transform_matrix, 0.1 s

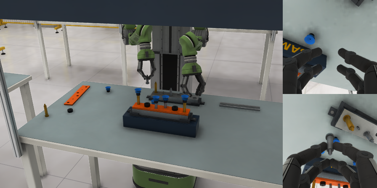R 351 -20 140, 32 16 -93, -44 90 0, 7, tips 18 -11 146, 18 12 146, -18 5 145, -18 -6 145. L 446 245 118, 32 19 -93, -50 86 0, 29, tips 18 23 146, 18 -23 146, -18 -23 147, -18 23 146. Base. Camera 1748 443 726, -85 -31 -42, -32 95 -3
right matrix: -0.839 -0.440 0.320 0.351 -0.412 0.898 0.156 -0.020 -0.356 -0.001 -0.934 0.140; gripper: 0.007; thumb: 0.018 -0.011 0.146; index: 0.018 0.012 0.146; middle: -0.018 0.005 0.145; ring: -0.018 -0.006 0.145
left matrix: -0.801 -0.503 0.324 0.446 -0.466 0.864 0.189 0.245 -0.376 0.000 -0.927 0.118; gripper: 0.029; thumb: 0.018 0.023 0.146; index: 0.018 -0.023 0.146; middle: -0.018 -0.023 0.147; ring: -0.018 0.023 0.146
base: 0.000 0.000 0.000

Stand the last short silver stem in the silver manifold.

right matrix: -0.835 -0.448 0.319 0.349 -0.419 0.894 0.160 -0.019 -0.357 0.000 -0.934 0.141; gripper: 0.000; thumb: 0.018 0.002 0.141; index: 0.018 -0.008 0.137; middle: -0.018 -0.012 0.137; ring: -0.018 0.012 0.137
left matrix: -0.801 -0.503 0.326 0.446 -0.465 0.864 0.191 0.247 -0.378 0.001 -0.926 0.119; gripper: 0.028; thumb: 0.018 0.022 0.146; index: 0.018 -0.022 0.146; ring: -0.018 0.022 0.146
